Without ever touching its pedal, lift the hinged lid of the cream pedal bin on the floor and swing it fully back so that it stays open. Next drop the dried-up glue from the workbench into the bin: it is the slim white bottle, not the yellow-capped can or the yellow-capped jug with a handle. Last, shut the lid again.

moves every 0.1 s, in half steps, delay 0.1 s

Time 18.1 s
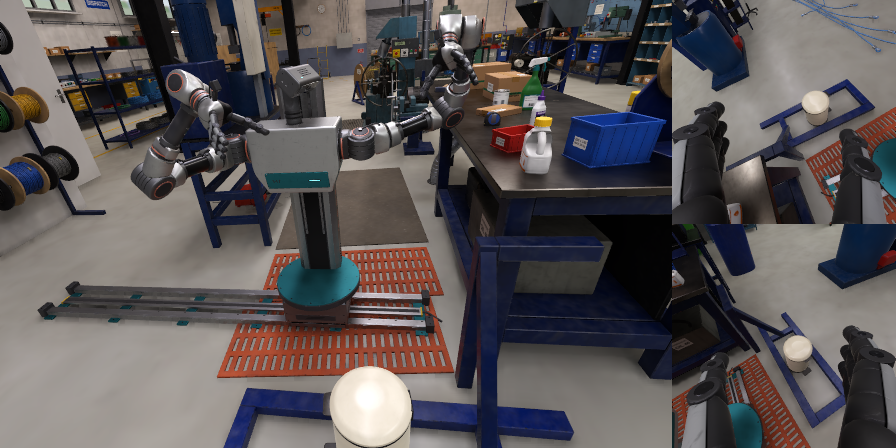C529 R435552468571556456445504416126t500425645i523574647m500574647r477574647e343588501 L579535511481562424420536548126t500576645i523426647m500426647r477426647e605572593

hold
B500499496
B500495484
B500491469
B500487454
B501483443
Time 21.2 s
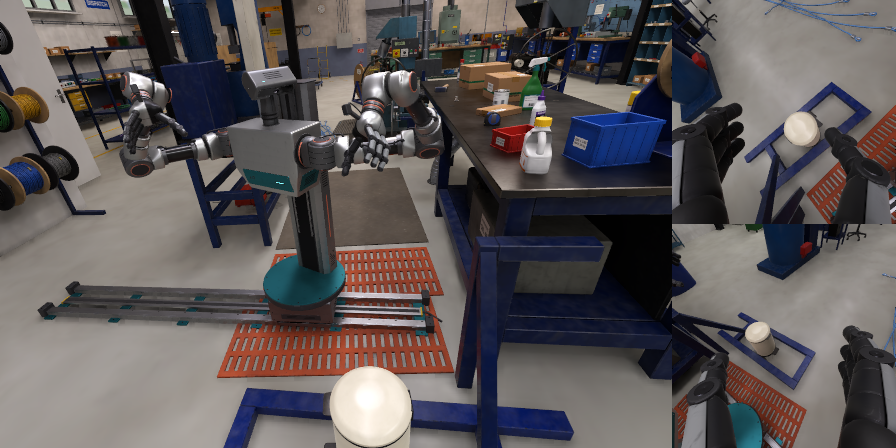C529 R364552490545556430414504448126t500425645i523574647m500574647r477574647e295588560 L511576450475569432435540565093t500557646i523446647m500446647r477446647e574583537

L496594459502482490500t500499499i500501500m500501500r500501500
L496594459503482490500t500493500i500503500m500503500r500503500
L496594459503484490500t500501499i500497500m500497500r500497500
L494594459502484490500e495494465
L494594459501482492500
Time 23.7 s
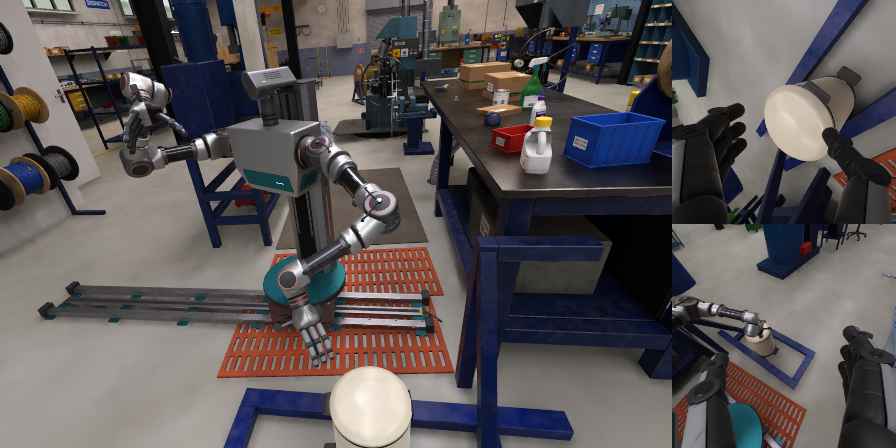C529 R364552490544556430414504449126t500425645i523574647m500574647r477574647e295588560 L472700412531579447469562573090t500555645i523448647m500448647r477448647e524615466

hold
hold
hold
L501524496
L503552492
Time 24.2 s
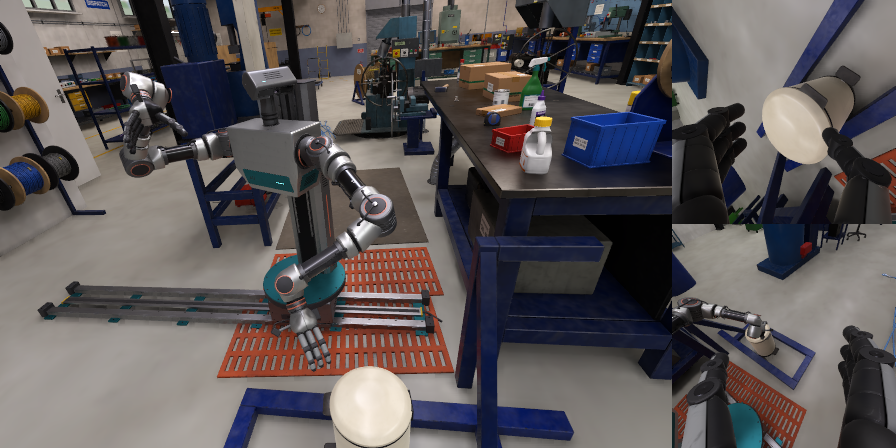C529 R364552490545556430414504448126t500425645i523574647m500574647r477574647e295588560 L471703411531579447469561573090t500555645i523448647m500448647r477448647e522617466

L503570490
L503580490
L503584490
L504586488500500500500
L504586488
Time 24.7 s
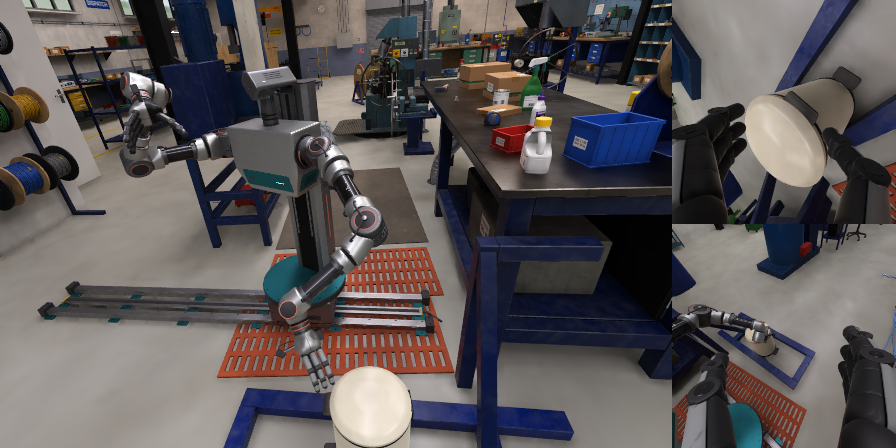C529 R364552490544556430414504449126t500425645i523574647m500574647r477574647e295588560 L472725408532579447469561573090t500555645i523448647m500448647r477448647e514628466

L506582487
L514566476
L520546465
L523524459
L522502463500500502500
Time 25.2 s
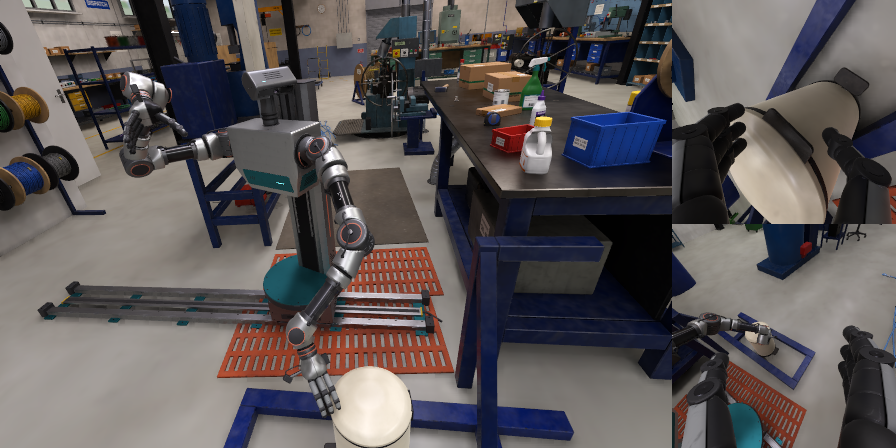C529 R364552490544556430414504449126t500425645i523574647m500574647r477574647e295588560 L477741400532579447469561573090t500555645i523448647m500448647r477448647e505636467

L517472478499494506500
L515444494498488510500
L522420501500484514500
L530406503499480518500
L540404502499478520500t500498500
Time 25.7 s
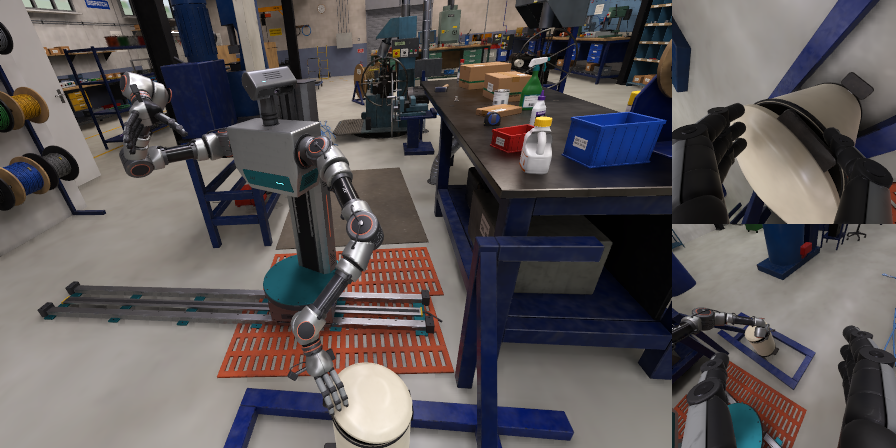C529 R364552490545556430414504448126t500425645i523574647m500574647r477574647e295589560 L482725398529582450454558568091t500556645i523448647m500448647r477448647e518626467

L548406503501476520500
L556410505501474520500t500497500
L562412505501474522500
L568416506501474522500
L572422507500474524500
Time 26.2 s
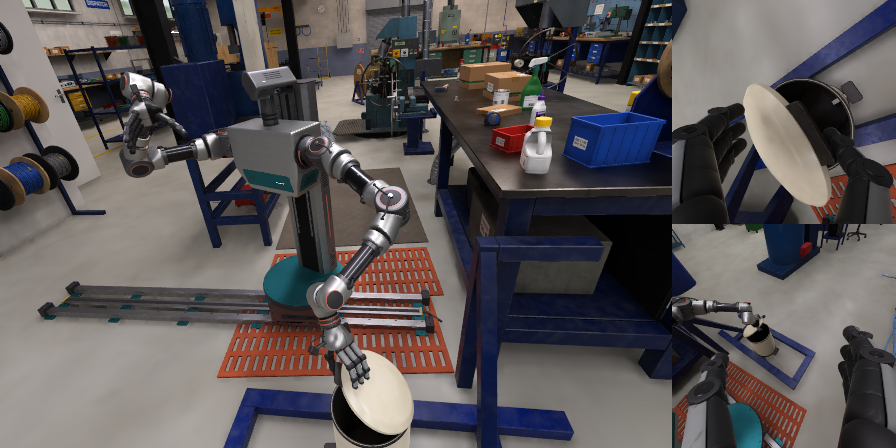C529 R364552490545556430414504448126t500425645i523574647m500574647r477574647e295589560 L496703400524586456431547555090t500555645i523448647m500448647r477448647e535613472

L578430506500472524500
L584436507500472524500
L590442508500474524500
L594450508501474522500
L598458507499472522500
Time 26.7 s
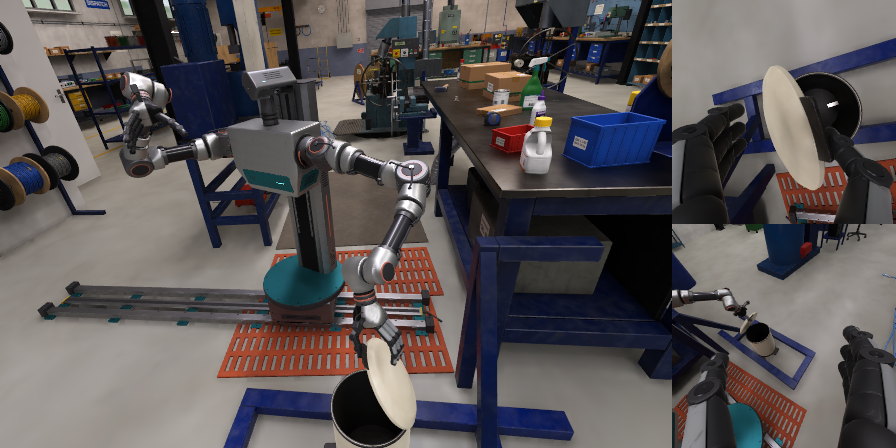C529 R364552490545556430414504448126t500425645i523574647m500574647r477574647e295589560 L521684402514591461410528532089t500554645i523448647m500448647r477448647e554595487

L600466505498472524500
L602478508500474524500
L600486507501476522500t500499501
L590494504499478520500
L577500502497480518500
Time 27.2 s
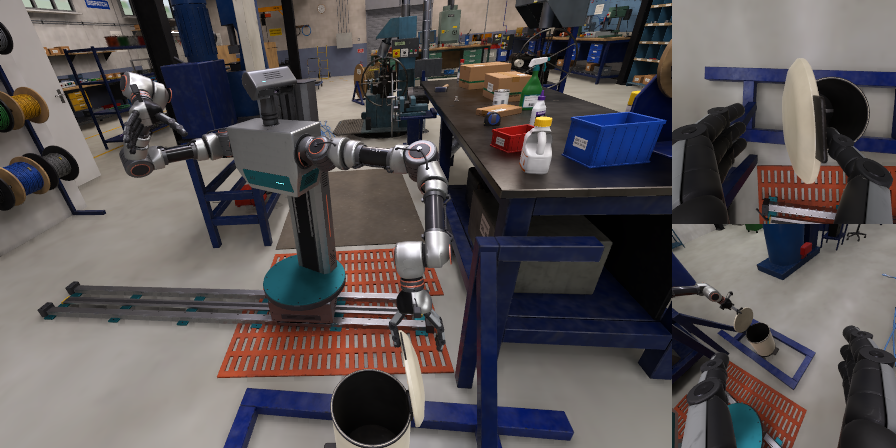C529 R364552490545556430414504448126t500425645i523574647m500574647r477574647e295589560 L547679403504593463401507509089t500554645i523448647m500447647r477447647e561586497

L561502501498484512500
L544504501499488508500
L522504501t500500499
L508502501
L504500501500500500500
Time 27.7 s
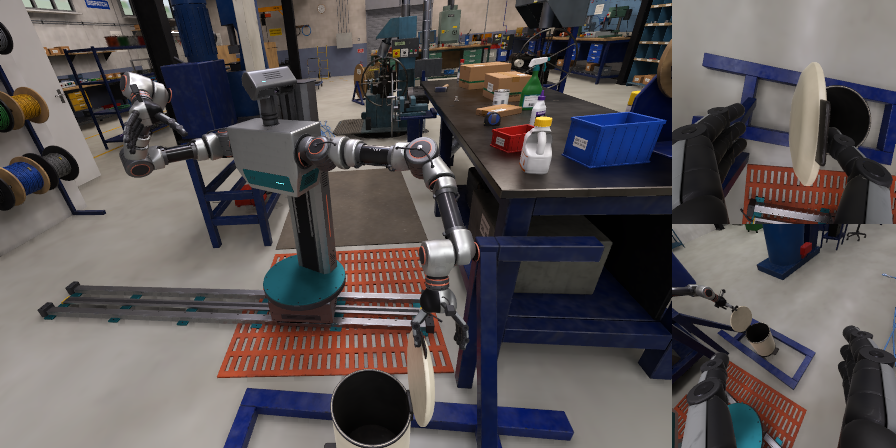C529 R364552490545556430414504449126t500425645i523574647m500574647r477574647e295588560 L557679403500592462400500500092t500557645i523447647m500447647r477447647e562586498

L502500500
Lt500495501
L498498500
L494480499t500494501
L490456500
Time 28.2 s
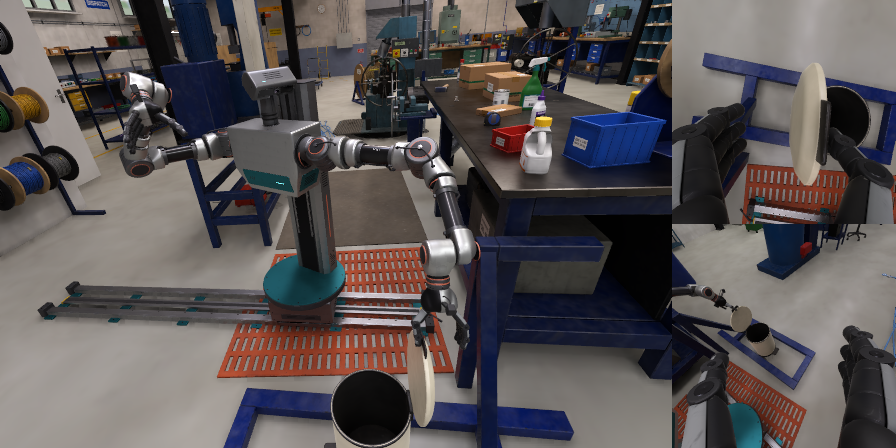C529 R364552490545556430414504448126t500425645i523574647m500574647r477574647e295588560 L557677403500592462400500499090t500555645i523447647m500447647r477447647e562585499

L490430502500498500500e511482522
L491410505500496500500t500501500
L497402508500492500500
L506402511500490498500
L516402513500488500500
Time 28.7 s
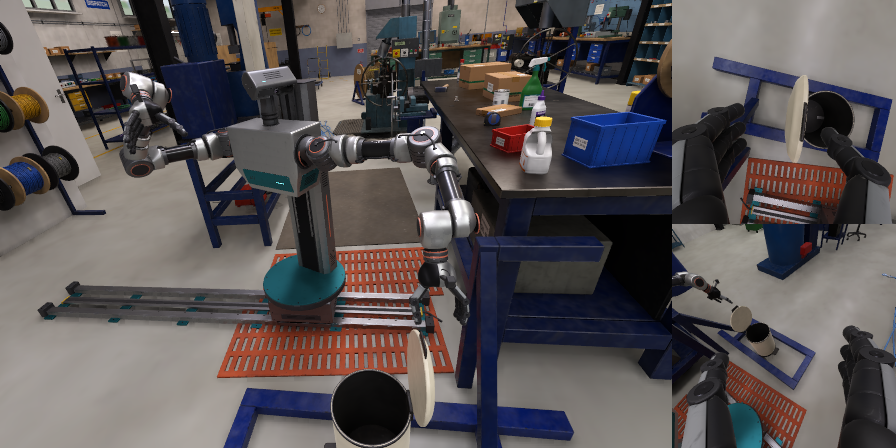C529 R364552490545556430414504448126t500425645i523574647m500574647r477574647e295588560 L556653405503592461400501494088t500554645i523447647m500447647r477447647e565577507

L524404516500484500500e509476532
L526404516500484500500
L526404516498484500500
L528406518498484500500
L528406518498484498500
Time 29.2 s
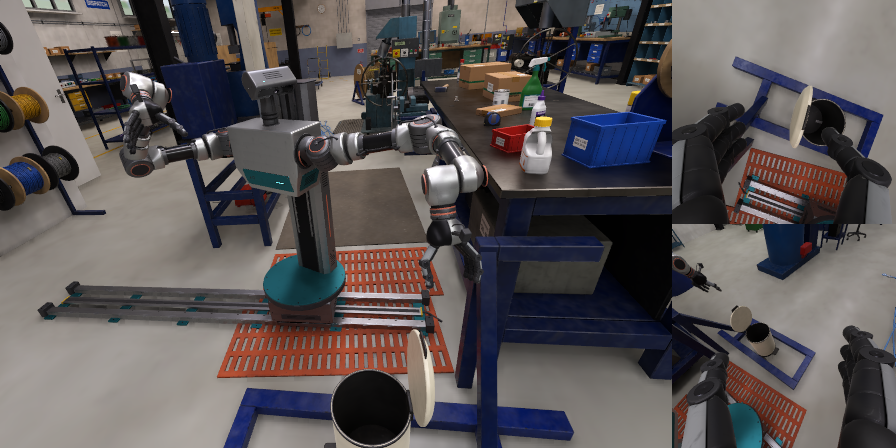C529 R364552490545556430414504448126t500425645i523574647m500574647r477574647e295588560 L563626410509592461402501479089t500554645i523447647m500447647r477447647e567569515

L528406516498484498500
L528404516498484500500
L528404516498484500500
L526406516500484500500e493476505
L528406516500484500500
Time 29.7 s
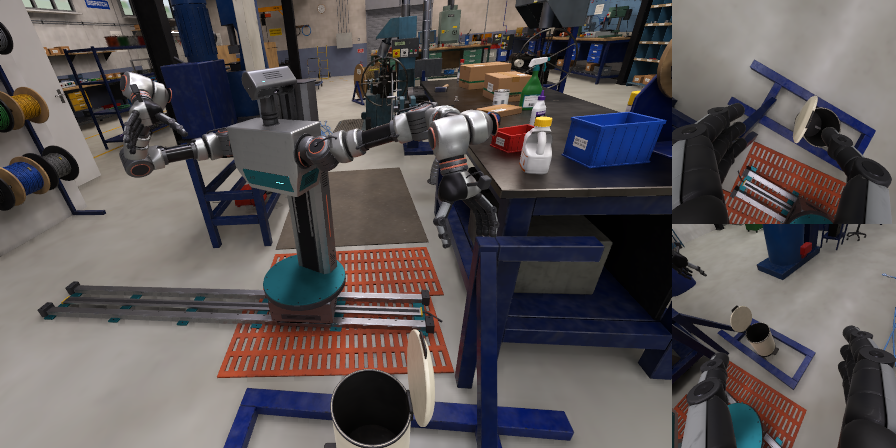C529 R364552490545556430414504449126t500425645i523574647m500574647r477574647e295588560 L570601414516591461406501465089t500554645i523447647m500447647r477447647e566562519

L528406516498484498500
L528406518498482498500
L528404518498482500500
L526404516496484499500
L526406516496484497500
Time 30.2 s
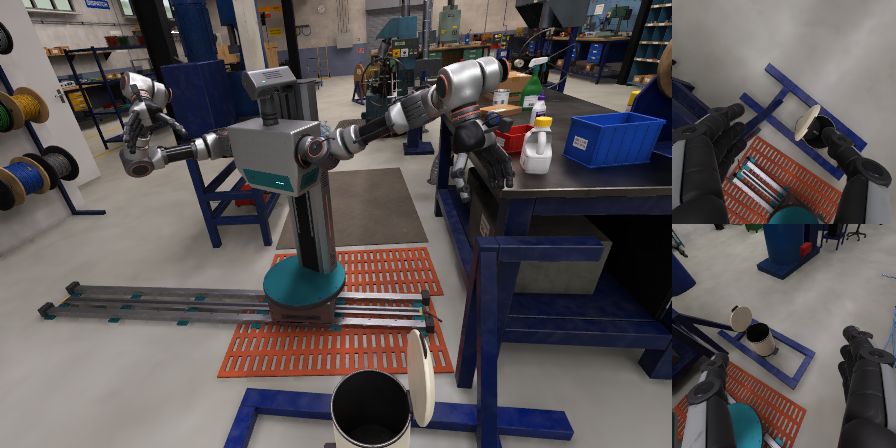C529 R364552490544556430414504449126t500425645i523574647m500574647r477574647e295588560 L578575419522590463413500450089t500554645i523447647m500447647r477447647e562552519

L528406516498484498500
L528404516498484498500
L526410516498484498500
L524416516498486498500
L520432513498488498500
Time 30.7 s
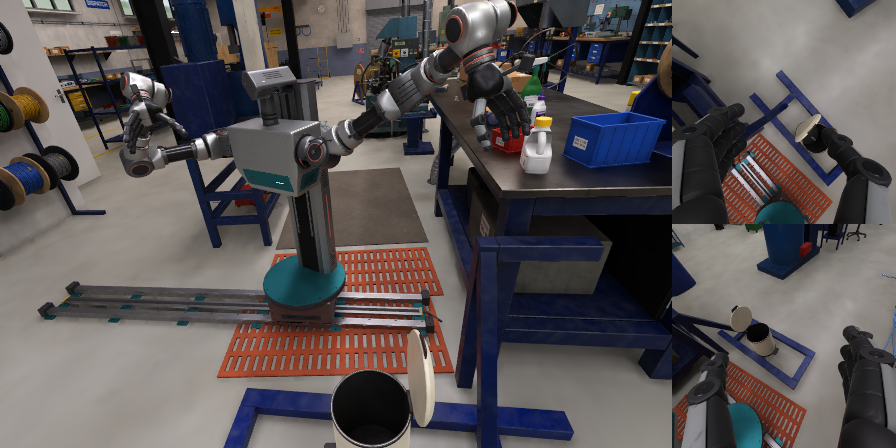C529 R364552490544556430414504449126t500425645i523574647m500574647r477574647e295588560 L585549424528589465422500438089t500554645i523447647m500447647r477447647e553538516

L515448508498490500500
L510472503
hold
hold
hold
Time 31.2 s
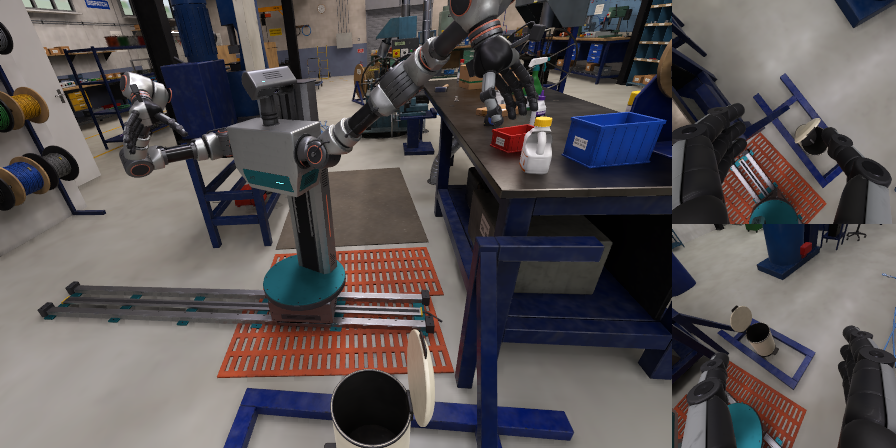C529 R364552490545556430414504449126t500425645i523574647m500574647r477574647e295588560 L588539426530589466425500434089t500554645i523447647m500447647r477447647e546532511

hold
B499501502
B498503508
B497505517
B496508526
Lt500501500 B495512535
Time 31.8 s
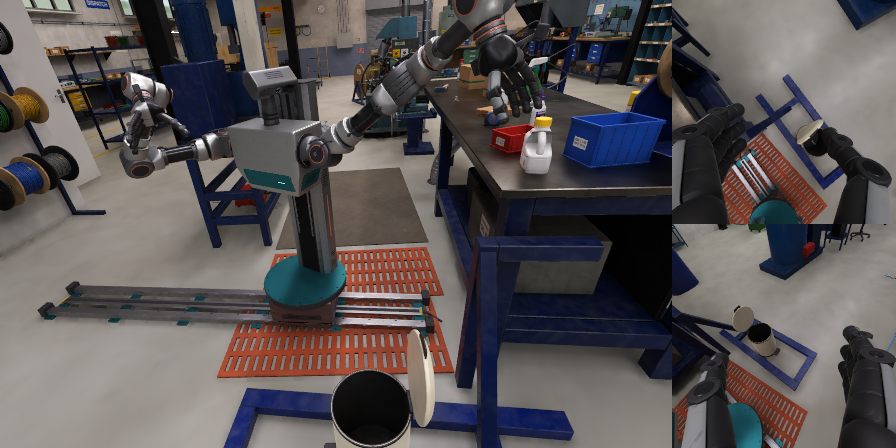C529 R368552489546556431416504446126t500425645i523574647m500574647r477574647e298588557 L594539430532589467427500431089t500554645i523447647m500447647r477447647e550532514

B494515543
B493518550
B493521556
B493523562
B493526568
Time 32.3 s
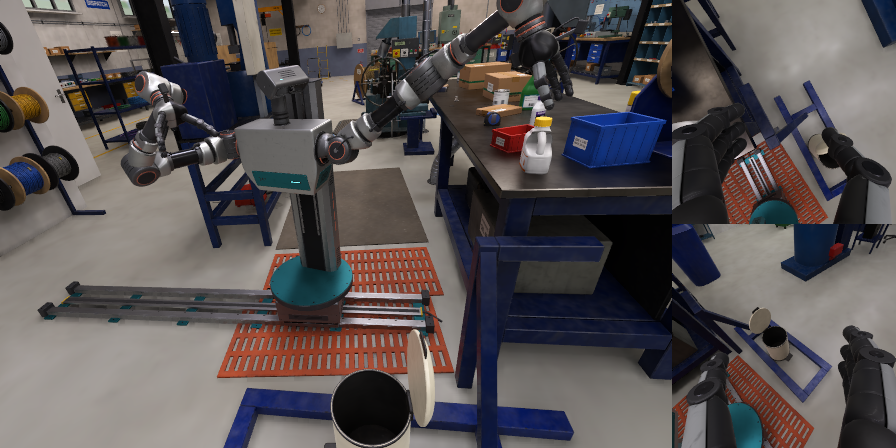C529 R401552476559556442428504431126t500425645i523574647m500574647r477574647e322588525 L634539463537589473442500418089t500554645i523447647m500447647r477447647e577532540

B494529572
B495531575
B498532578
B500532579
B501533579
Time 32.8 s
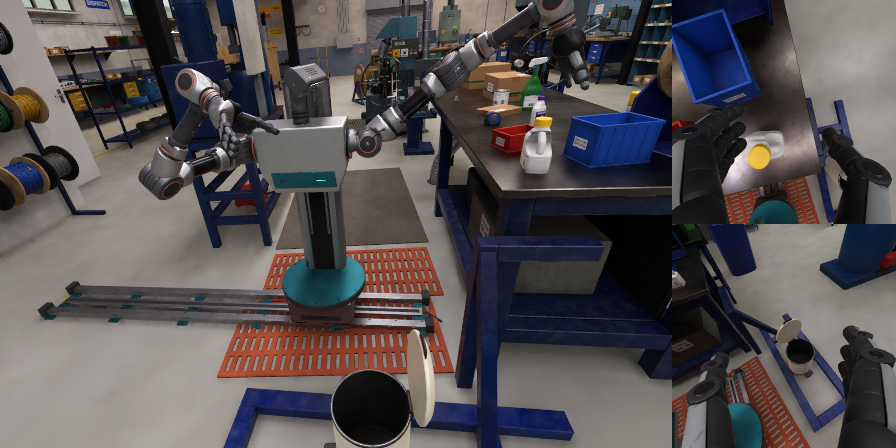C529 R454552465573556461451504413126t500425645i523574647m500574647r477574647e365588489 L681539520543589485468500405089t500554645i523447647m500447647r477447647e605532578

B503533579
B505531577
B506529574
B508527571
B509525566
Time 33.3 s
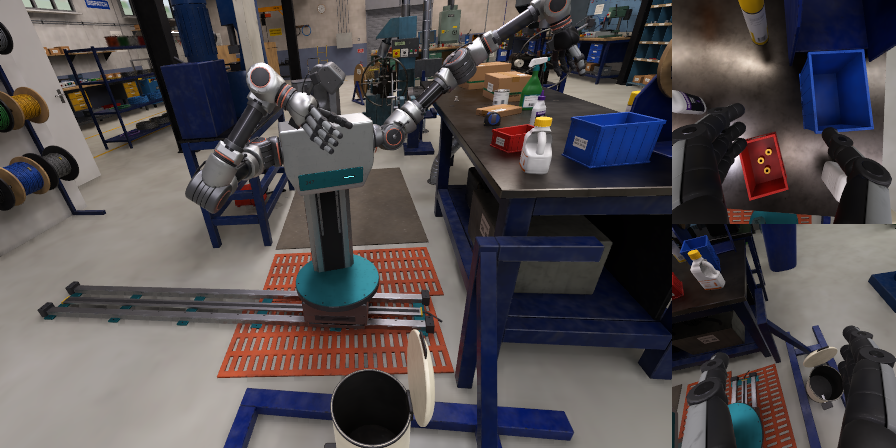C529 R505552465581556482476504403126t500425645i523574647m500574647r477574647e406588466 L708540579546589497495500400089t500554645i523447647m500447647r477447647e618533610

B509522561
B509519555
B508516548
B508512540
B506509532
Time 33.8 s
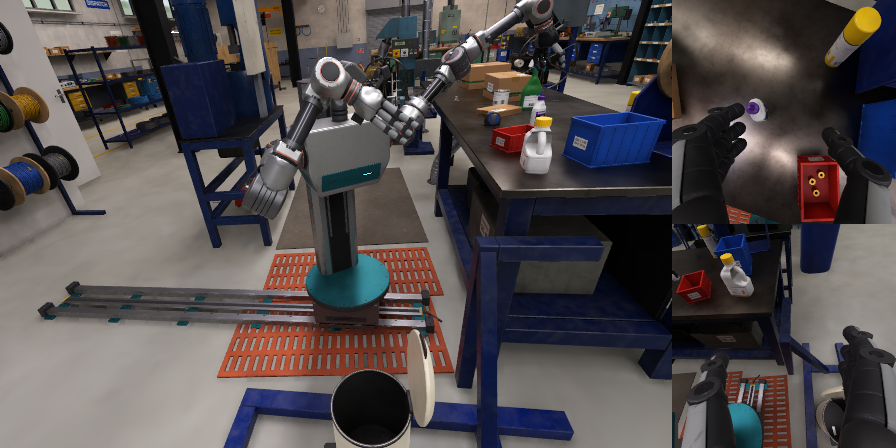C529 R548552473583556503501504400126t500425645i523574647m500574647r477574647e455588449 L718540633545589508519500402089t500554645i523447647m500447647r477447647e622532643

B504507524
B503505515
hold
hold
hold
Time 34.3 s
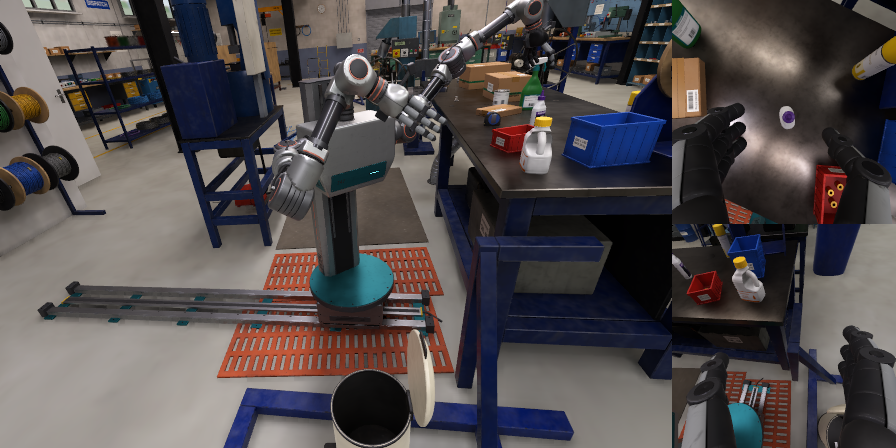C529 R558552477583556508507504400126t500425645i523574647m500574647r477574647e464588447 L718540647544589511525500403089t500554645i523447647m500447647r477447647e622532649

hold
hold
hold
hold
hold
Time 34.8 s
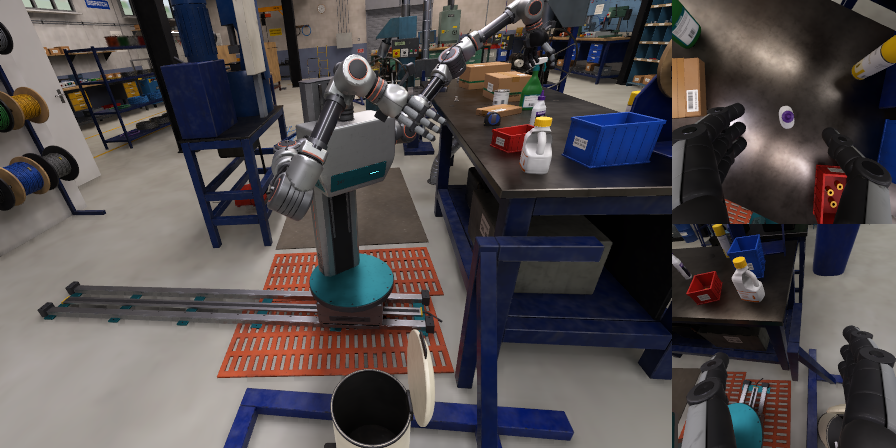C529 R558552476583556508507504400126t500425645i523574647m500574647r477574647e464588447 L717539647544589512525500403089t500554645i523447647m500447647r477447647e622532649

hold
hold
L503524496500496500500t500495500i500504500m500504500r500504500
L503552494500492502500t500489500i500510500m500510500r500510500
L505574493497488504500t500495500i500499500m500499500r500499500
L507588491497484504500t500492500i500503500m500503500r500503500
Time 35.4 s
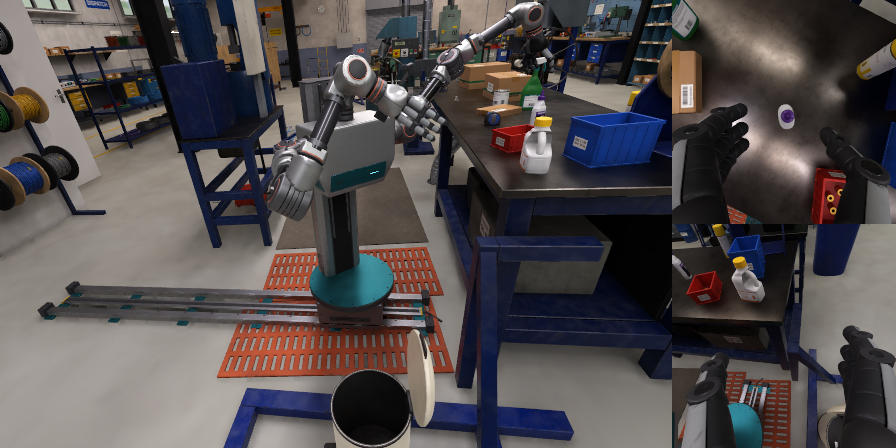C529 R558552476583556508507504400126t500425645i523574647m500574647r477574647e464588447 L718547646543589513529500404079t500549645i523453647m500453647r477453647e622534652

L508596489499484504500t500503500i500502500m500502500r500502500
L506594489499484504500t500498500
L509592493497486504500i500504500m500504500r500504500
L512590498497488504500t500497500i500504500m500504500r500504500
L516580502500492502500t500497500i500504500m500504500r500504500
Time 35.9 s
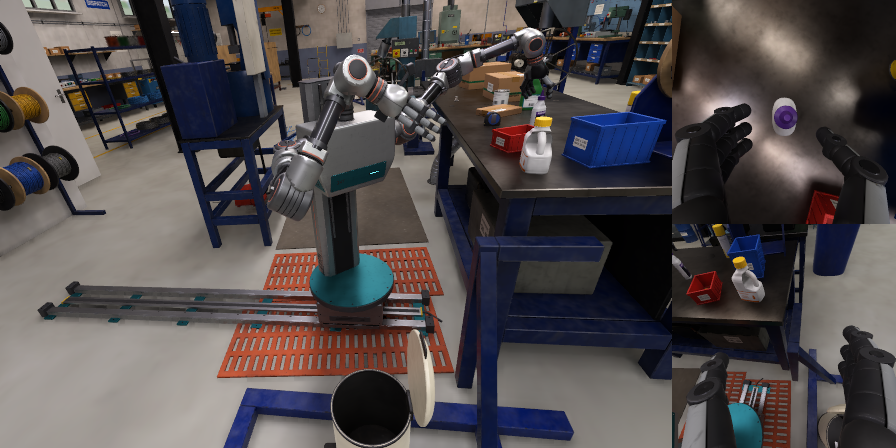C529 R558552476583556508507504400126t500425645i523574647m500574647r477574647e464588447 L721576644537591518544500410073t500547645i523456647m500456647r477456647e624546660

L517566505
L515548506t500497500
L513534508t500496500i500502500m500502500r500502500
L507516505t500485498i500508499m500508499r500508499
L502504500t500498500i500502500m500502500r500502500
